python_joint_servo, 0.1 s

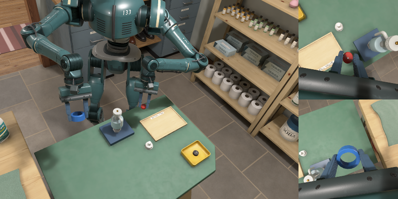R joints 91 19 -80 69 -109 78 -159, 646 -77 294, 44 11 -89, 45 -88 12, 52. L joints 52 48 -57 123 -129 93 56, 446 183 172, 37 -3 -93, -10 -99 0, 25. Torso joints 448. Base. Camera 1240 127 1038, -69 7 -72, -2 99 11
right.servo_j([1.580, 0.335, -1.395, 1.210, -1.902, 1.360, -2.767])
right.gripper.move(0.052)
left.servo_j([0.900, 0.833, -0.998, 2.143, -2.245, 1.630, 0.977])
left.gripper.move(0.025)
torso.move(0.448)
base.move(0.000, 0.000, 0.000)

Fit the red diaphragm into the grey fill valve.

right.gripper.move(0.043)
left.servo_j([0.994, 0.700, -1.010, 2.093, -2.202, 1.701, 0.928])
left.gripper.move(0.023)
